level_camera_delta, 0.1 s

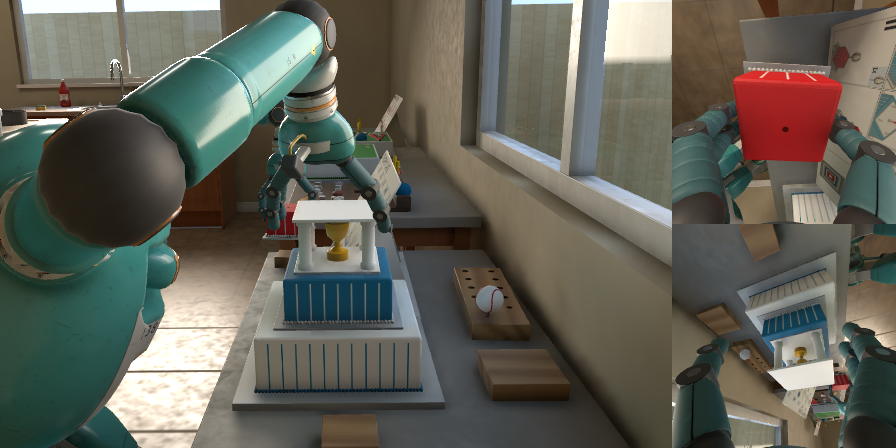R -13 189 741, 10 93 34, -95 0 30, 126, tips 0 -72 145, 12 71 147, -12 71 147. L -118 341 1384, 0 100 1, 99 0 -14, 85, tips 0 53 146, 12 -49 147, -12 -49 147. Base. Camera 474, 0 26 97, 100 2 0

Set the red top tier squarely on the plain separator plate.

R500500500500500500499t500500500i500500500m500500500 L509467460500499500485t500482500i500514500m500514500 B500500500
